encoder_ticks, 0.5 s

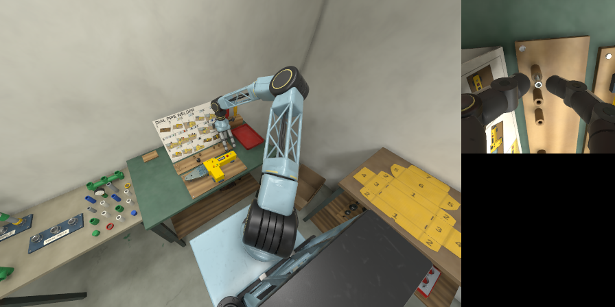R joints 48 63 51 91 -54 60 -155, 736 -200 51, -10 1 -99, -99 7 10, 17, tips 0 -21 175, 30 125 156, 0 19 178, -30 125 157. Torso joints 538. Base. Camera 6 164 875, 55 -32 -77, -51 -86 0
2599,2765,2628,3085,1431,2736,281,17,0,-21,175,30,125,156,0,19,178,-30,125,157,538,0,0,2048

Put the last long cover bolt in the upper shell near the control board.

2599,2765,2628,3085,1431,2736,281,0,0,-14,175,30,125,157,0,9,178,-30,126,156,538,0,0,2048
